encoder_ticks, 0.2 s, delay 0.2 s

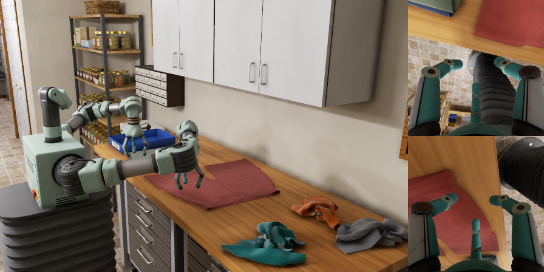R joints 102 31 -93 94 -117 113 73, 521 -148 108, 0 0 -100, -68 74 0, 64, tips 0 -47 147, 32 18 147, -32 18 147. L joints 104 49 -86 110 -120 126 -28, 449 242 152, 0 0 -100, 68 -73 0, 64, tips 0 47 147, 32 -18 147, -32 -18 147. Torso joints 389. Base. Camera -254 -1470 765, 52 81 -28, 84 -54 1
3206,2406,992,3116,719,3331,2876,64,0,-47,147,32,18,147,-32,18,147,3236,2600,1075,3301,682,3479,1726,64,0,47,147,32,-18,147,-32,-18,147,389,0,0,2048

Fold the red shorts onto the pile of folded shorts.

3204,2401,952,3046,732,3290,2640,36,0,-28,144,13,7,141,-13,7,141,3177,2566,1085,3245,639,3459,1891,37,0,28,144,14,-8,141,-14,-8,141,389,0,0,2048
